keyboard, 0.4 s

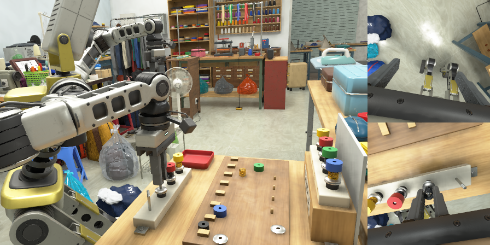R -72 307 632, 0 100 0, -32 0 -95, 17. L -119 165 1263, 0 100 0, 38 0 -92, 110. Base. Camera 377, -2 27 96, 100 6 0

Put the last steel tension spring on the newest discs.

R> f8 x17
